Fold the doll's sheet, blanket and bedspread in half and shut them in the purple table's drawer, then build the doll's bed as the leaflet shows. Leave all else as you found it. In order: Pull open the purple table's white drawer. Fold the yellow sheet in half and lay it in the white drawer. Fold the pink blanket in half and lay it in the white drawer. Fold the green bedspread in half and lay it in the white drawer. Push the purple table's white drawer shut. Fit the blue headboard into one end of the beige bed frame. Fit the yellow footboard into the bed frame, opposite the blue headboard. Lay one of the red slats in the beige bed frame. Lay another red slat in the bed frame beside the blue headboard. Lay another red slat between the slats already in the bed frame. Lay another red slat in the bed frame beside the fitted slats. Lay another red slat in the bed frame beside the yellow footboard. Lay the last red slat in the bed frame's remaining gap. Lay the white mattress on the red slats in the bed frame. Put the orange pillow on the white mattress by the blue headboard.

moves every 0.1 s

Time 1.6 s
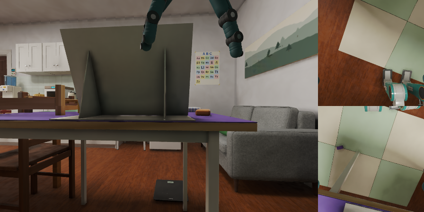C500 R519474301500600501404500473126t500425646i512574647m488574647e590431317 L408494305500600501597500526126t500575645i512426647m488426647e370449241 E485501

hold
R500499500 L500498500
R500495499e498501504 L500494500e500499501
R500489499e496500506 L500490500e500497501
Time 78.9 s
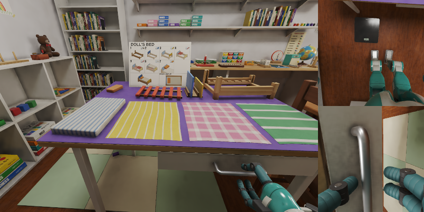C526 R568587320503538593499593462032t500475645i512524647m488524647e619516245 L470476292500600500600500495126t500575645i512426647m488426647e399437274 E503526

R501501505
R501502505
R500501503
hold
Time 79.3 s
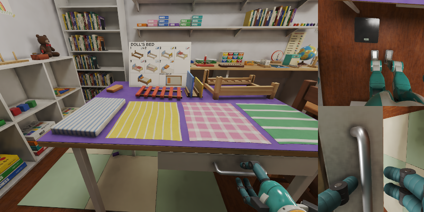C526 R568587322503538593499593462032t500475645i512524647m488524647e618516246 L470476292500600500600500495126t500575645i512426647m488426647e399437274 E503526

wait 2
Rt500505500i500495500m500495500
hold
Rt500505500i500495500m500495500
Rt500505500i500495500m500495500
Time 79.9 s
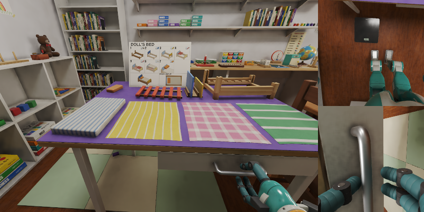C526 R568587322503538593499593462023t500480645i512520647m488520647e618516246 L470476292500600500600500495126t500575645i512426647m488426647e399437274 E503526

Rt500505500i500495500m500495500
Rt500505500i500495500m500495500
Rt500505500i500495500m500495500
Rt500505500i500495500m500495500
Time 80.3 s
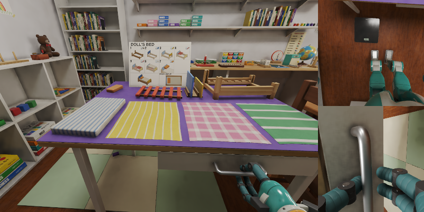C526 R568587322503538593499593462012t500485645i512514647m488514647e618516246 L470476292500600500600500495126t500575645i512426647m488426647e399437274 E503526

Rt500505500i500495500m500495500
Rt500499500i500495500m500495500
Ri500495500m500495500
Ri500494500m500494500
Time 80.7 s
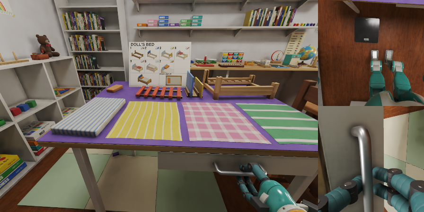C526 R568587322503538593499593462006t500486646i512509647m488509647e618516246 L470476292500600500600500495126t500575645i512426647m488426647e399437274 E503526

Rt500504499i500498499m500498499
Rt500513496i500494497m500494497
Rt500522490i500488493m500488493
Rt500527485i500482490m500482490
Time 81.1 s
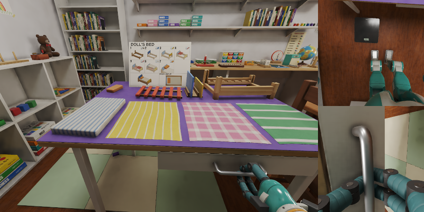C526 R568587322503537593499593463000t500491645i512503645m488503645e618516246 L470476292500600500600500495126t500575645i512426647m488426647e399437274 E503526

hold
Rt500520488
Rt500520488
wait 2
R500502497
R500502495
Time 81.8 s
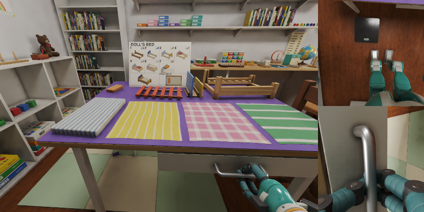C526 R568587322503537593499593463000t500495643i512500643m488500643e618516246 L470476292500600500600500495126t500575645i512426647m488426647e399437274 E503526

R500502492
R499502487
R499502482
R499502478
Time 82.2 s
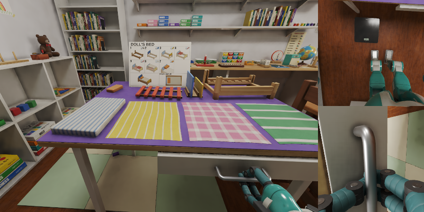C526 R568587318503537593499593463000t500495643i512500643m488500643e619517244 L470476292500600500600500495126t500575645i512426647m488426647e399437274 E503526

R499502475
R499502474
R499502474
R499502474
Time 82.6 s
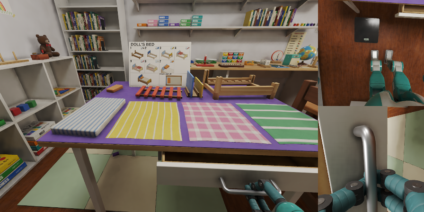C526 R568587309503538593499593462000t500495643i512500643m488500643e621517239 L470476292500600500600500495126t500575645i512426647m488426647e399437274 E503526

R499502473500500500500
R499501473
R499501473
R499502474
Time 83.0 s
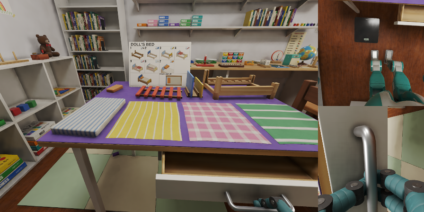C526 R568587299503537593499593463000t500496643i512500643m488500643e623519234 L470476292500600500600500495126t500575645i512426647m488426647e399437274 E503526

R499502474
R499501473
R499501473
R499502473
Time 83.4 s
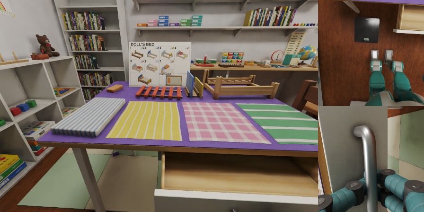C526 R567587289504538593499593462000t500496643i512500643m488500643e624520229 L470476292500600500600500495126t500575645i512426647m488426647e399437274 E503526

R499501474
R499501474
R499501475
R499501478
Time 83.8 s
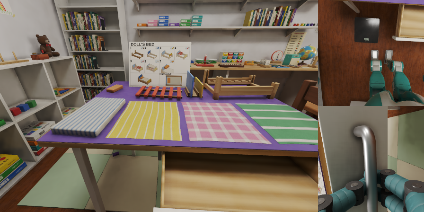C526 R567587279504537593499593463000t500496642i512500643m488500643e625521224 L470476292500600500600500495126t500575645i512426647m488426647e399437274 E503526

R499501483
R500501488
R500501492
hold
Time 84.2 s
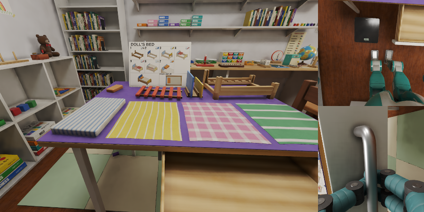C526 R567587275504537593499593463000t500496642i512500643m488500643e625522221 L470476292500600500600500495126t500575645i512426647m488426647e399437274 E503526

hold
hold
R500501496
R500501494
R500501492
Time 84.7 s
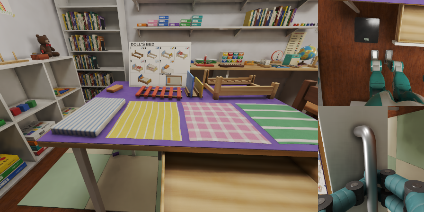C526 R567587274504537593499593463000t500496642i512500643m488500643e625522221 L470476292500600500600500495126t500575645i512426647m488426647e399437274 E503526

R500501491
R500501491
R500501492
R500501492
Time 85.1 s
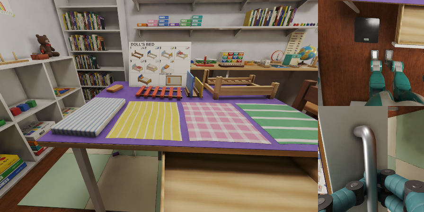C526 R567587272504537593499593463000t500496642i512500643m488500643e625522219 L470476292500600500600500495126t500575645i512426647m488426647e399437274 E503526

R499501491
R499501491
R500501491
R500501491
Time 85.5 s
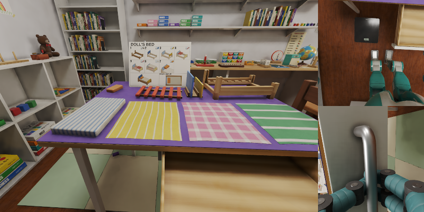C526 R566587269504537593499593463000t500496642i512500643m488500643e625523218 L470476292500600500600500495126t500575645i512426647m488426647e399437274 E503526

R500501491
R500501492
R499501492
R499501491
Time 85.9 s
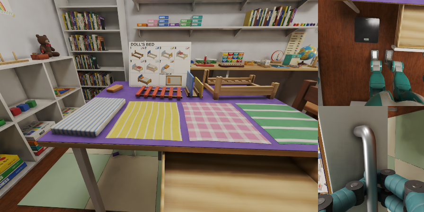C526 R566587267504537593499593463000t500496642i512500643m488500643e625523217 L470476292500600500600500495126t500575645i512426647m488426647e399437274 E503526

R500501491
R500501491
R500501492
R500501491
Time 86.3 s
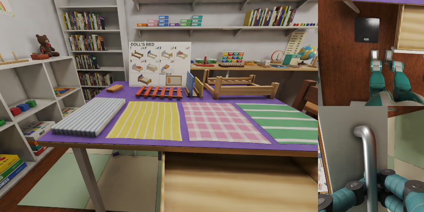C526 R566587264504537593499593463000t500496642i512500643m488500643e625523215 L470476292500600500600500495126t500575645i512426647m488426647e399437274 E503526

R500501491
R499501491
R499501491
R500501491
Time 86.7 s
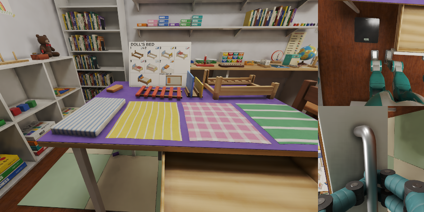C526 R566587261504537593499593463000t500496642i512500643m488500643e625524214 L470476292500600500600500495126t500575645i512426647m488426647e399437274 E503526

R500501491
R500501492
R499501492e500501500
R499501491
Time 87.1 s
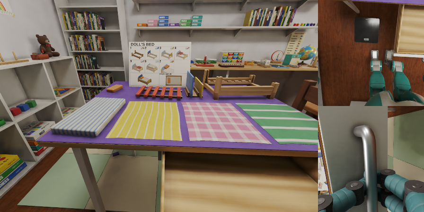C526 R566587259504537593499593463000t500496642i512500643m488500643e625524213 L470476292500600500600500495126t500575645i512426647m488426647e399437274 E503526

R500500491
R500500492
hold
R500501497
hold
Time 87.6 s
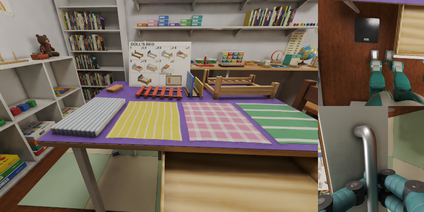C526 R566587257504537593499593463000t500496642i512500643m488500643e625524212 L470476292500600500600500495126t500575645i512426647m488426647e399437274 E503526

hold
Rt500510495i500496498m500496498
Rt500498501i500504502m500505502
R500501497t500488503i500513503m500513503
Rt500481502i500517502m500517502
R500500499i500518502m500518502
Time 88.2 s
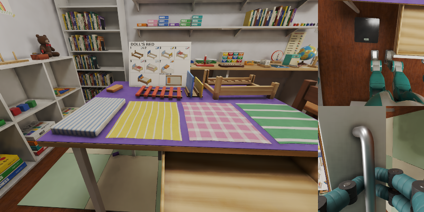C526 R566587256504538593499593462013t500483645i512512646m488513646e625524212 L470476292500600500600500495126t500575645i512426647m488426647e399437274 E503526

hold
Rt500497501
hold
hold
R500500499
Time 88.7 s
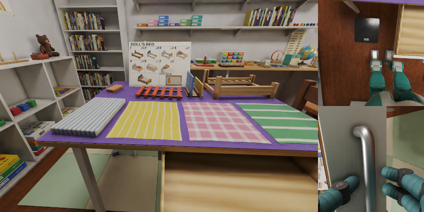C526 R566587256504538593499593462028t500477646i512521647m488522647e625524212 L470476292500600500600500495126t500575645i512426647m488426647e399437274 E503526

Rt500500499
R500499499
R500499499
hold
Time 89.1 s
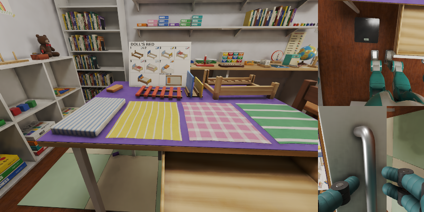C526 R566587256504538593499593462028t500477645i512521647m488522647e625524211 L470476292500600500600500495126t500575645i512426647m488426647e399437274 E503526

R500500499
hold
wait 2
R500499498t500493500i500508500m500507500 Lt500493500i500507500m500507500
R499498496t500486500i500514500m500514500 L500501501500499500500t500488500i500512500m500512500
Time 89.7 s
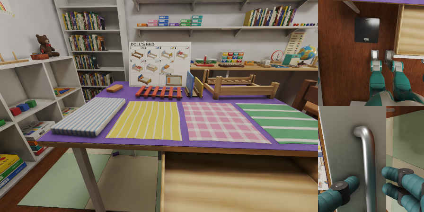C526 R566586256504538593499593462028t500477645i512522647m488522647e625524211 L470476292500600500600500495126t500575645i512426647m488426647e399437274 E503526

R499496492 L500502502500498500500t500488500i500512500m500512500
R500494488i500509500 L501503502500497500500t500490500i500511500m500511500
R502492486 L501504503500495500500t500493500i500511500m500511500
R505490486 L501505504500494500500t500495500i500511500m500511500
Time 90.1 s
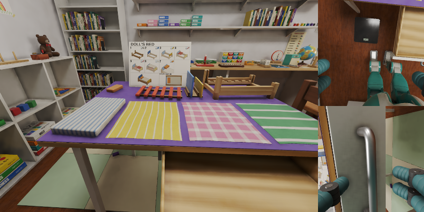C526 R566584251504538593499593462055t500463645i512535647m488535647e626523209 L470477293500600500600500500100t500560646i512442647m488442647e399438275 E503526

R513487489501500501500 L501506505500493500500t500495500i500511500m500511500
R521483494 L501507505500493500500t500494500i500511500m500511500
R529480497501499500500e520470501 L502508506500492500500t500493500i500511500m500511500
R533477499502499500500e522464502 L502509507500490500500t500492500i500511500m500511500
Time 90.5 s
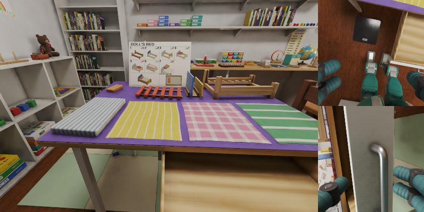C526 R574577248503537593498593463055t500463645i512536647m488536647e633514207 L470480295500600500599500511081t500553646i512456647m488456647e400439275 E503526

R537475500502500500500e522459501 L502509508500489500500t500491500i500505500m500505500
R537475501 L501510508500489500500t500491500i500505500m500505500
R531478507 L502510508500489500500t500491500
R523483515499500500500 L502510507500489500500t500491500
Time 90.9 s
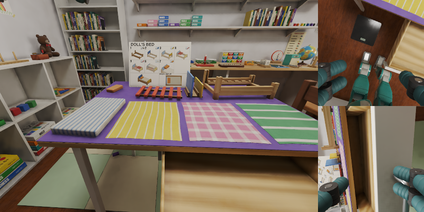C526 R589566249503535594498594465056t500463645i512536647m488536647e641496208 L471484299500600500596500527064t500543646i512462647m488462647e401440277 E503526

R511490529496500500500 L502510508500489500500t500496499i500507499m500507499
R500495540494500500500 L501510508501489500500i500501500m500501500
R495497546493500500500 L502509508501489500500t500499500
R494498546492500500500e500488525 L502509508500489500500i500498500m500498500
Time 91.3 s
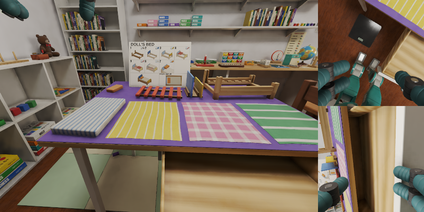C526 R591564262503541591498591459056t500463645i512536647m488536647e643488214 L472488301500600501591500541056t500539645i512466647m488466647e402442278 E503526

R494498546492500500500 L502510508500489500500
R494498547492501500500 L502510507500489500500t500499500
R494497544492501500500 L502509507500489500500
R492495541491500501500 L501510508500489500500
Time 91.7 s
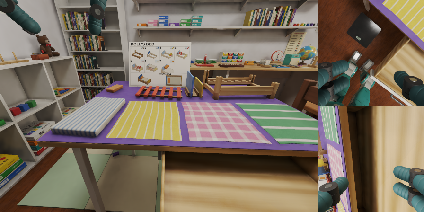C526 R588563284503553585498585447056t500463645i512536647m488536647e642484225 L473492305500600500582500557056t500537646i512464647m488464647e403443279 E503526

R488491532487500501500 L501510508500489500500
R484486524484500501500 L502510508500489500500
R481483519483500501500 L502510508501489500500
R481483518482501501500 L502510507501490500500
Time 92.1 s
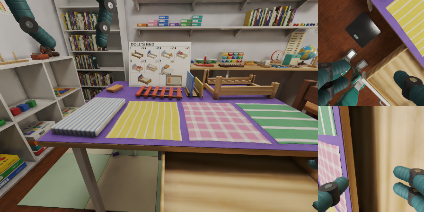C526 R581558295502569572497572431056t500463645i512536647m488536647e640477235 L473497309500600500571500570056t500537646i512464647m488464647e404445281 E503526

R480483517482501501500e489479532 L502509507500490500500
R480483517482500501500 L501509508500489500500e503501502
R481484517482500501500 L501510508500489500500
R481483518483501501500 L502509507500489500500
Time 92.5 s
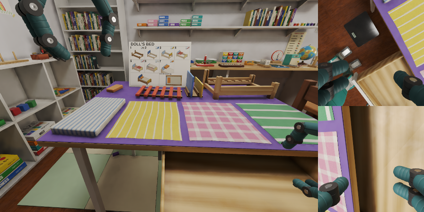C526 R572551301501585552497552415056t500463645i512536647m488536647e634468247 L474501312500600500560500580056t500537646i512464647m488464647e406446282 E503526

R480485517482501501500 L502511507500489500500
R480484517482500501500 L502510508500489500500
R480483517482500501500 L502509508500489500500
R479483517483500501500 L502509508501489500500
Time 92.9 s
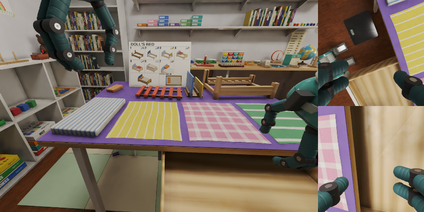C526 R564544308501596528496528404056t500463645i512536647m488536647e626462260 L475505315500600500545500589056t500537646i512464647m488464647e407448283 E503526

R473480515487500501500 L502509508501489500500
R468477513491500500500 L502510507500489500500
R466475513493500500500 L501510507500489500500
R465475513494501500500 L501510508500489500500
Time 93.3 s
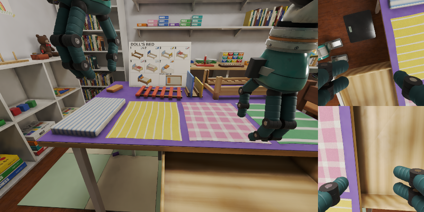C526 R553536313500599514497514401056t500463645i512536647m488536647e614459271 L476509318500600500532500595056t500537646i512464647m488464647e409450285 E503526

R465475512495501500500 L502509508500490500500
R466476512495500500500 L502509507500490500500
R470478511496500500500 L502508506501491500500
R473481509497500501500e474491513 L501507506501492500500
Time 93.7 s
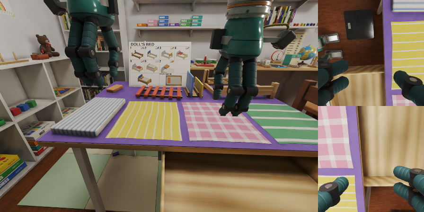C526 R537524318500600506496506400056t500463645i512536647m488536647e601457280 L476513322500600500515500599056t500537646i512464647m488464647e411452286 E503526

R477484508497500501500 L501506505500493500500
R481486507497500500500 L501505504500494499500
R485489506498500500500 L501505503500495499500
R488491504499500500500 L501503503500496500500
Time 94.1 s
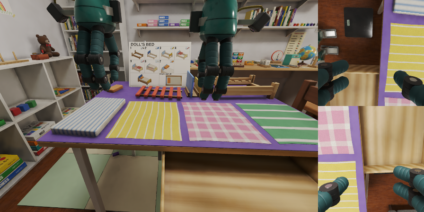C526 R528518321500600501496501400056t500463645i512536647m488536647e593454283 L477516323500600500506500600056t500537646i512464647m488464647e412453286 E503526

R492494503499500500500 L501502502
R495497502 L500501501500499500500
L500501500
hold
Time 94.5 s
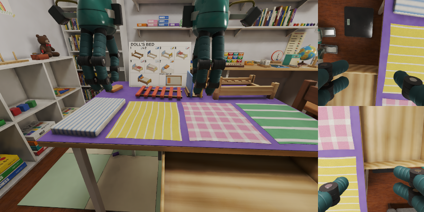C526 R526516322500600500496500400056t500463645i512536647m488536647e590454284 L477516324500600500504500600056t500537646i512464647m488464647e412454287 E503526

R500499500
hold
hold
hold
B503502500
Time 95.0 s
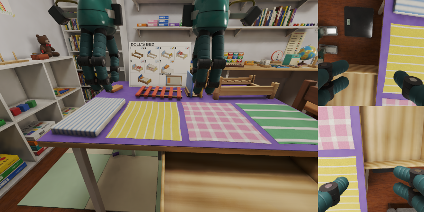C526 R526516322500600500496500400056t500463645i512536647m488536647e590454284 L477516324500600500504500600056t500537646i512464647m488464647e412454287 E503526

B513508501
B523515502
B527518502
B520513502
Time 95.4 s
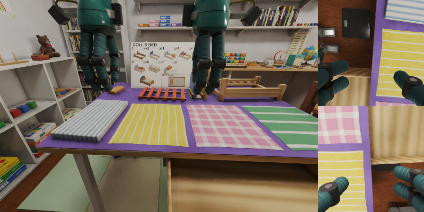C526 R526516322499600500496500400056t500463645i512536647m488536647e590454284 L477516324500600500504500600056t500537646i512464647m488464647e412454286 E503526

hold
hold
hold
hold
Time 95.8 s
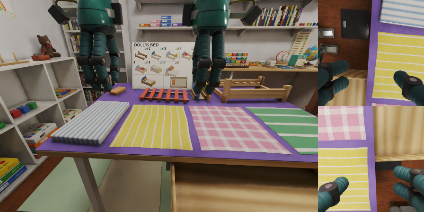C525 R526516322499600501496501400056t500463645i512536647m488536647e589454285 L477516324500600500504500600056t500537646i512464647m488464647e411454287 E503526

hold
hold
hold
hold
